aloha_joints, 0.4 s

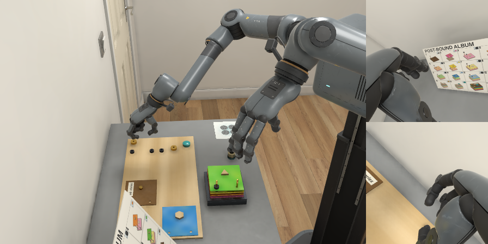R joints 6 85 -39 95 45 -32 63, 526 -552 975, -1 2 -100, 91 -41 -2, 20, tips 17 21 108, 26 71 109, 6 44 75, -13 40 67. L joints 98 57 -64 86 -102 85 -129, 603 59 1367, 0 0 -100, -100 0 0, 96, tips 17 13 122, 29 -106 123, 6 -107 125, -18 -107 121. Torso joints 817. Base. Camera 1103 477 1858, -49 -66 -58, -79 61 -3
[1.718, 0.995, -1.122, 1.501, -1.788, 1.479, -2.256, 1.00, 0.017, 0.013, 0.122, 0.029, -0.106, 0.123, 0.006, -0.107, 0.125, -0.018, -0.107, 0.121, 0.111, 1.492, -0.674, 1.653, 0.778, -0.566, 1.094, 0.21, 0.017, 0.021, 0.108, 0.026, 0.071, 0.109, 0.006, 0.044, 0.075, -0.013, 0.040, 0.067, 0.817, 0.000, 0.000, 0.000]

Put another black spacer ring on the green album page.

[1.718, 0.997, -1.122, 1.502, -1.787, 1.479, -2.257, 1.00, 0.017, 0.013, 0.122, 0.029, -0.106, 0.123, 0.006, -0.107, 0.125, -0.018, -0.107, 0.121, 0.291, 1.239, -0.782, 1.187, 0.895, -0.476, 0.838, 0.21, 0.017, 0.021, 0.108, 0.026, 0.071, 0.109, 0.006, 0.044, 0.075, -0.013, 0.040, 0.067, 0.817, 0.000, 0.000, 0.000]
